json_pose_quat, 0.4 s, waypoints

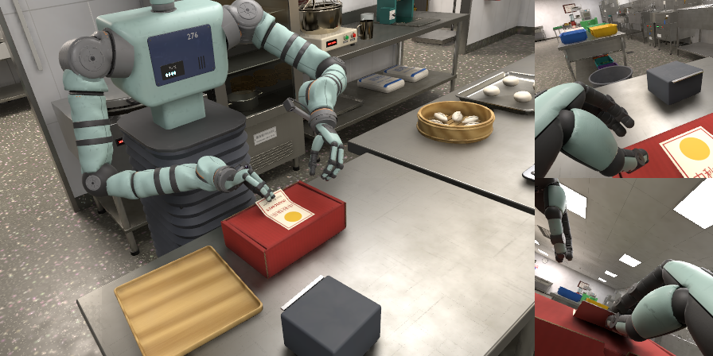R 502 -53 91, 84 27 -48, 54 -22 82, 0, tips 13 33 104, 17 41 105, 4 45 104. L 572 37 140, 13 -61 -78, -99 -3 -14, 26, tips 12 -20 104, 18 -59 105, 3 -58 105. Base. Camera 1164 -509 591, -72 49 -49, 61 79 -10
{"right": {"position": [0.502, -0.053, 0.091], "rotation": [0.218, 0.630, 0.586, 0.461], "gripper": 0.000, "thumb": [0.013, 0.033, 0.104], "index": [0.017, 0.041, 0.105], "middle": [0.004, 0.045, 0.104]}, "left": {"position": [0.572, 0.037, 0.140], "rotation": [0.179, 0.662, -0.673, 0.278], "gripper": 0.026, "thumb": [0.012, -0.020, 0.104], "index": [0.018, -0.059, 0.105], "middle": [0.003, -0.058, 0.105]}, "base": [0.000, 0.000, 0.000]}

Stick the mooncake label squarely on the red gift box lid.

{"right": {"position": [0.503, -0.054, 0.099], "gripper": 0.003, "thumb": [0.013, 0.031, 0.105], "index": [0.017, 0.045, 0.106], "middle": [0.004, 0.048, 0.105]}, "left": {"position": [0.587, 0.010, 0.126], "rotation": [0.161, 0.654, -0.678, 0.293], "thumb": [0.012, -0.020, 0.105], "middle": [0.003, -0.058, 0.106]}}
